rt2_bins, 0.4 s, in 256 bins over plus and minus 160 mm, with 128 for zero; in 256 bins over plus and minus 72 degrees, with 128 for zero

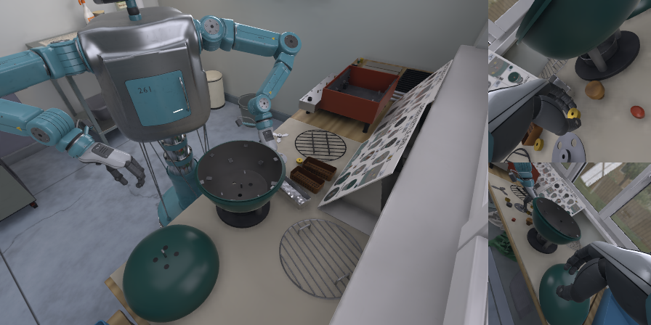R 479 -139 1002, 6 8 -99, 54 84 10, 33, tips 15 23 124, 23 71 125, 7 71 125. L 402 317 829, 0 0 -100, -100 -2 0, 17, tips 16 -32 124, 23 -65 125, 7 -64 126. Base. Camera 1033 8 1492, -69 23 -68, 37 93 -5

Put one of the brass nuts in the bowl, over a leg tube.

0 128 128 128 128 128 128 168 128 128 128 128 128 128 128 128 128 132 130 199 128 128 145 250 129 126 127 128 128 128 128 128 128 128 128 128
